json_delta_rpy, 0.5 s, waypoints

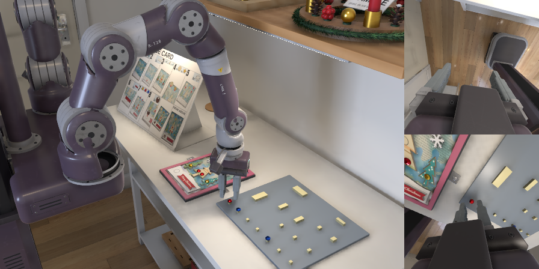R 393 -219 828, 0 0 -100, 71 -70 0, 26. L 110 448 901, 0 -1 -100, 0 -100 1, 94. Base. Camera -91 -960 1495, 42 77 -48, 87 -49 -3

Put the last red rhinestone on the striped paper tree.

{"right": {"position": {"x": 1.7, "y": 1.1, "z": -18.3}}}
